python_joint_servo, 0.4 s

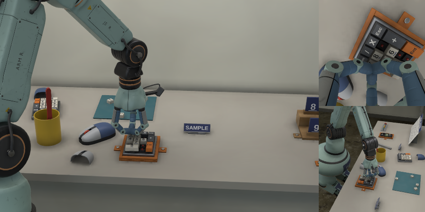R joints 38 11 118 11 42 134, 309 -245 843, 0 0 -100, -100 -1 0, 0, tips 0 -5 132, 5 3 133, -6 3 132. Torso joints 145. Base. Camera -994 -470 1592, 89 10 -45, 11 -99 0
arm.servo_j([0.657, 0.195, 2.062, 0.185, 0.735, 2.345])
arm.gripper.move(0.000)
arm.move_thumb(0.000, -0.005, 0.132)
arm.move_index(0.005, 0.003, 0.133)
arm.move_middle(-0.006, 0.003, 0.132)
torso.move(0.145)
base.move(0.000, 0.000, 0.000)

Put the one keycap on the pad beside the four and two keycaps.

arm.servo_j([0.612, 0.121, 2.133, 0.272, 0.502, 2.218])
arm.move_thumb(0.000, -0.014, 0.132)
arm.move_index(0.010, 0.006, 0.130)
arm.move_middle(-0.010, 0.006, 0.129)
